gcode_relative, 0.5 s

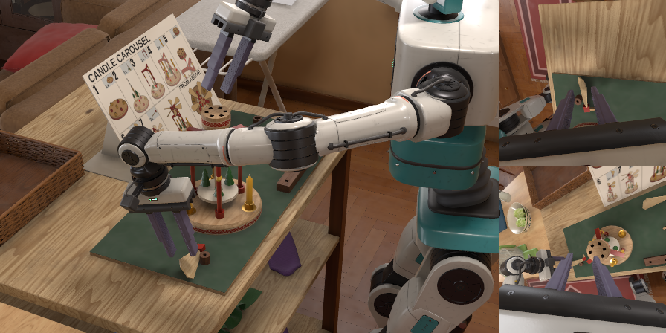R 498 136 335, 34 27 -90, -56 -71 -43, 44. L 523 358 73, -25 -11 -96, 97 -6 -24, 38. Base. Camera 119 1633 1109, 17 -83 -53, -98 -20 0

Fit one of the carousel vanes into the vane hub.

T1 G91 G1 X-6.9 Y18.9 Z22.8 A15.4 B11.2 C-26.5 S44.0
